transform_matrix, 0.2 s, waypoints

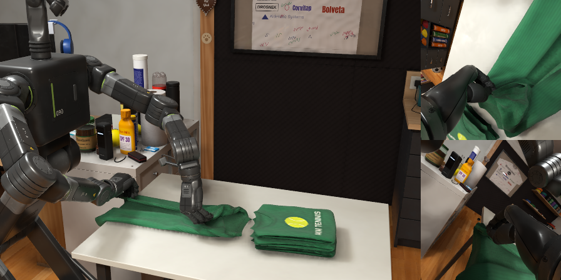R 242 44 833, 1 56 -83, 1 83 56, 0, tips 16 49 121, 19 58 126, 4 53 124, -12 49 122, -27 51 109. L 550 -35 844, 36 50 -79, 10 82 56, 0, tips 14 -60 116, 21 -45 122, 3 -51 124, -13 -47 121, -28 -49 109. Base. Camera 985 -1254 1531, -30 90 -32, 95 32 0
right matrix: -1.000 0.009 0.008 0.242 0.012 0.828 0.561 0.044 -0.002 0.561 -0.828 0.833; gripper: 0.000; thumb: 0.016 0.049 0.121; index: 0.019 0.058 0.126; middle: 0.004 0.053 0.124; ring: -0.012 0.049 0.122; little: -0.027 0.051 0.109
left matrix: -0.928 0.102 0.357 0.550 0.281 0.822 0.495 -0.035 -0.243 0.560 -0.792 0.844; gripper: 0.000; thumb: 0.014 -0.060 0.116; index: 0.021 -0.045 0.122; middle: 0.003 -0.051 0.124; ring: -0.013 -0.047 0.121; little: -0.028 -0.049 0.109
base: 0.000 0.000 0.000

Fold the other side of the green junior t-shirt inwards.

right thumb: 0.018 0.068 0.110; index: 0.020 0.038 0.118; middle: 0.005 0.047 0.122; ring: -0.012 0.050 0.122
left matrix: -0.926 0.109 0.362 0.551 0.293 0.812 0.505 -0.041 -0.238 0.574 -0.784 0.843; thumb: 0.018 -0.068 0.111; index: 0.020 -0.037 0.118; middle: 0.005 -0.045 0.121; ring: -0.013 -0.048 0.121; little: -0.028 -0.050 0.109
